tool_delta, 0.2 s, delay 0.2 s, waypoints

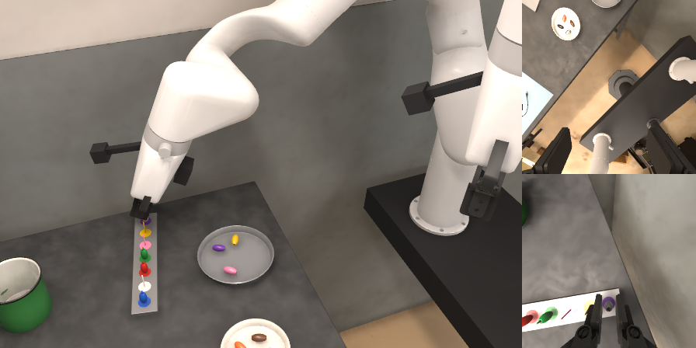R -209 624 668, -39 92 0, 0 0 100, 18. L 252 378 439, 0 100 0, 46 0 89, 89. Camera 678, 0 64 77, 100 0 0

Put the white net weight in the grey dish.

R495500513 L500500500
